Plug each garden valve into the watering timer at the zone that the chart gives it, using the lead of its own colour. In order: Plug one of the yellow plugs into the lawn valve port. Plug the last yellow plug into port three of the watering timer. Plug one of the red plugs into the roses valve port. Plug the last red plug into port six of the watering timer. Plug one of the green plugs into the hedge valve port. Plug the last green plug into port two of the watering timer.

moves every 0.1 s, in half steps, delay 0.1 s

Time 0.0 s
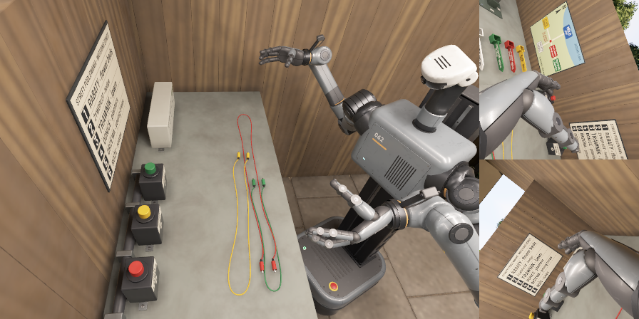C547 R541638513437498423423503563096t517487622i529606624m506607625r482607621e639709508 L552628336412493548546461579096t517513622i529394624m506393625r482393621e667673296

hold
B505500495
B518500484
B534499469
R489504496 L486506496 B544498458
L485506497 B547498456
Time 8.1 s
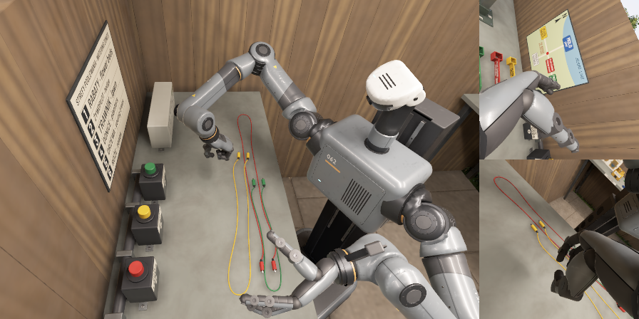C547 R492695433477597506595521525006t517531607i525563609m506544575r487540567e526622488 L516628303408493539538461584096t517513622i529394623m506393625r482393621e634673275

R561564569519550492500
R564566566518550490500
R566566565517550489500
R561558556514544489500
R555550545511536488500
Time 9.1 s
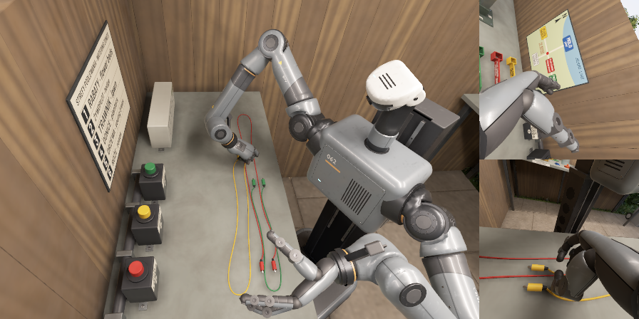C547 R518719457505594535594507466006t517531607i525563609m506544575r487540567e534612486 L516628303408493539538461584096t517513622i529394623m506393625r482393621e634673275

hold
R498502501
R484514508
R467528517
R462532520500498500500
R470528517
R484514508
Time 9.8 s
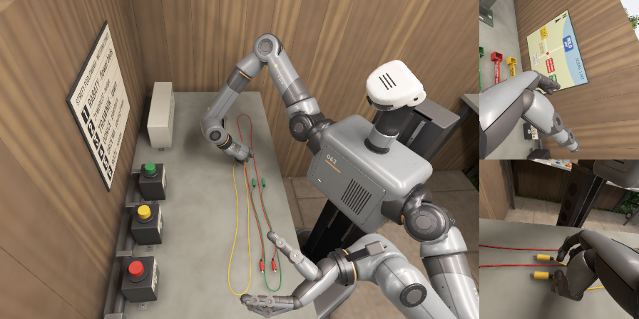C547 R512724460505594534594507466006t517531607i525563609m506544575r487540567e530617488 L516628303408493539538461584096t517513622i529394623m506393625r482393621e634673275

hold
R500500500
R500500500
hold
R501504502
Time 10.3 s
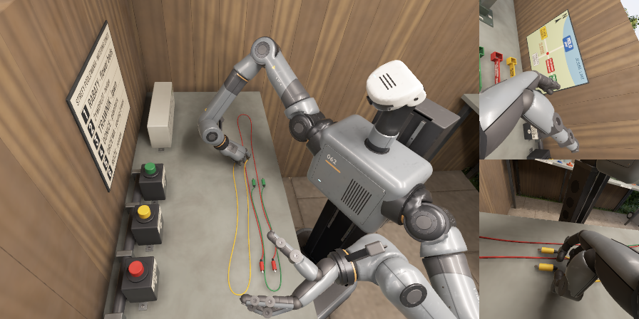C547 R510726461505594534594507466006t517531607i525563609m506544575r487540567e528620488 L516628303408493539538461584096t517513622i529394623m506393625r482393621e634673275

R501508502
R500510503
R500510503
R500510503
R500510503
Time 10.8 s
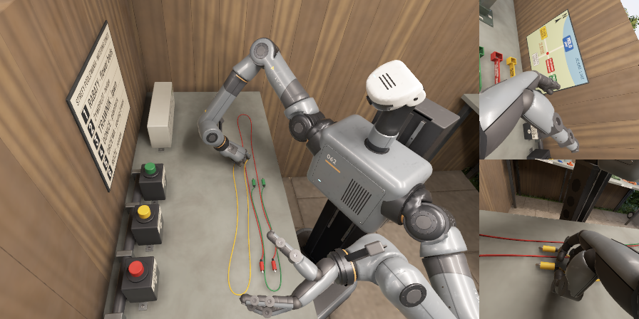C547 R510728462505594534594507467006t517531607i525563609m506544575r487540567e528621488 L516628303408493539538461584096t517513622i529394623m506393625r482393621e634673275

R501510502
R501508502
R500506500
R500504500
R500504500
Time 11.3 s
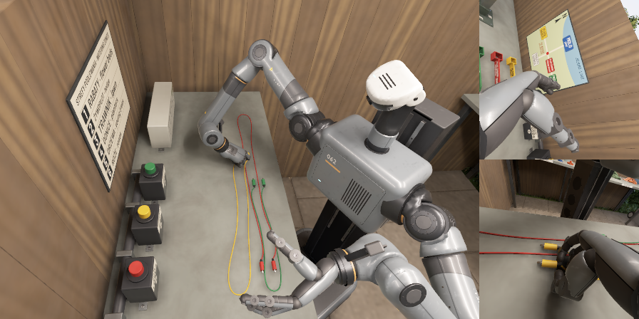C547 R510731462505594534594507466006t517531607i525563609m506544575r487540567e527623489 L516628303408493539538461584096t517513622i529394623m506393625r482393621e634673275

R500506500
R500506500
R500500500
hold
hold
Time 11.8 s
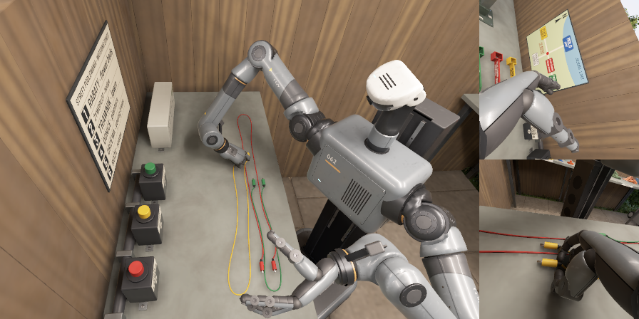C547 R510731462505594534594507466006t517530607i525563609m506544575r487540567e526623489 L516628303408493539538461584096t517513622i529394623m506393625r482393621e634673275

hold
hold
Ri500499501
R501500502t500502500
R504498502t500506500i500495500
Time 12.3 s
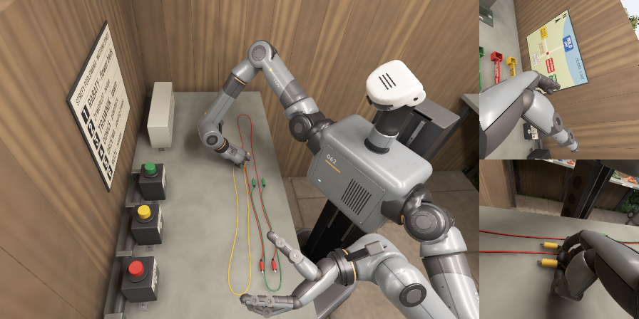C547 R510731462505594534594507466006t517530607i525563609m506544575r487540567e526623489 L516628303408493539538461584096t517513622i529394623m506393625r482393621e634673275

R506496501t500505500i500494499
R506496501
Rt500502500i500495500
Rt500499499i500498499
Rt501502498i500496498m500500497r500500497
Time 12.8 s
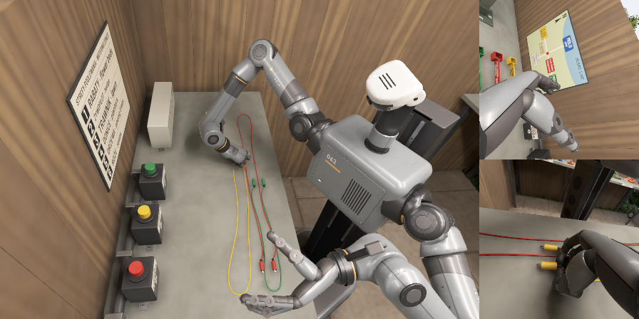C547 R511731462505594534594507467000t517535608i525557609m506544575r487540567e527622489 L516628303408493539538461584096t517513622i529394623m506393625r482393621e634673275

Rt501507497i499493496
Rm500500497r500500497
Rm500500497r500500497
Rt501507497i499494497m500500497r500500497
Rm500500497r500500497
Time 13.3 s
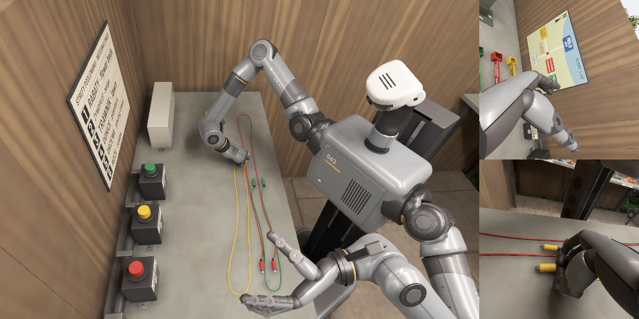C547 R511731463505594534594507466000t517537607i525553608m506544571r487540563e527622489 L516628303408493539538461584096t517513622i529394623m506393625r482393621e634673275

Rm500500497r500500497
Rt502508497m500500497
R500494500i499493497m500500497r500501497
R500484500t502508496m500500497
R500470500t502508496m500500497
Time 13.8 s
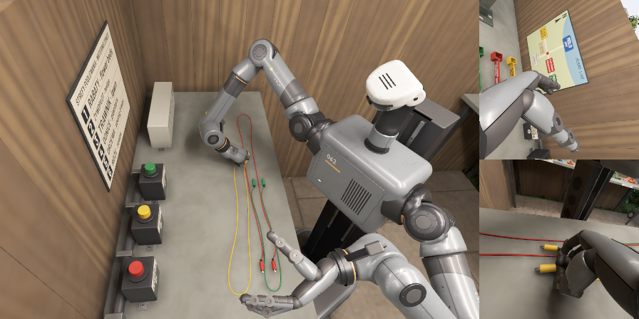C547 R511730463505594534594507466000t516537608i524553608m506544566r487541558e528621488 L516628303408493539538461584096t517513622i529394623m506393625r482393621e634673275

R502456499t502509496i499492496m500501498r500501499
R497444490500496503500
R491436476497490505500r500501499
R487448459493480511500
R484470446493474516500t503511495i500491495r500501499
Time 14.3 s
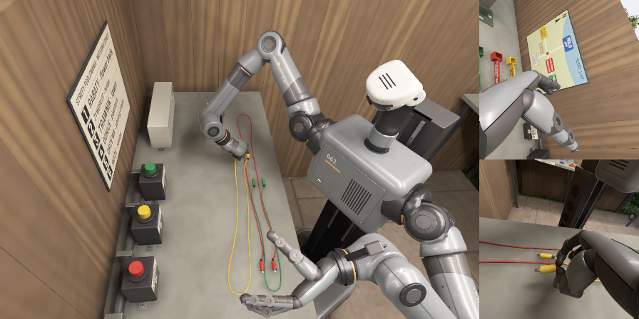C547 R510717460501594533595509470000t516537608i524552609m506545564r487542557e533613486 L516628303408493539538461584096t517513622i529394623m506393625r482393621e634673275

R479488440494470518500
R476496437494470518500i499491494
R476500437491470518500t503511494
R478500438491470518500i499490494
R481498438491470518500
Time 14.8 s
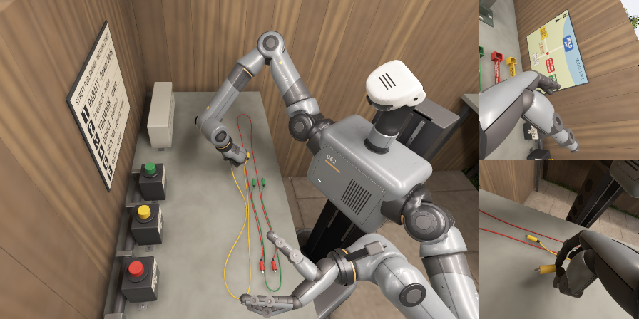C547 R503713444477594524597524496000t516537608i524552609m506545564r486543556e531615487 L516628303408493539538461584096t517513622i529394623m506393625r482393621e634673275

R481498438491470520500
R478498438491468520500
R476500437491468518500
R475500435493468514500
R476498432493468511500
